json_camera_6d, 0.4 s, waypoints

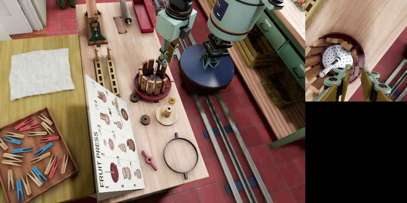R 60 -187 862, -11 49 87, 72 -56 41, 24. Camera 816, 11 -49 -87
{"arm": {"position": [0.060, -0.187, 0.862], "rotation": [-0.683, -0.670, 0.291, 0.722, -0.560, 0.406], "gripper": 0.024}}

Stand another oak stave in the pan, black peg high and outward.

{"arm": {"position": [-0.008, -0.232, 0.839], "rotation": [-0.583, -0.738, 0.340, 0.806, -0.470, 0.360], "gripper": 0.024}}
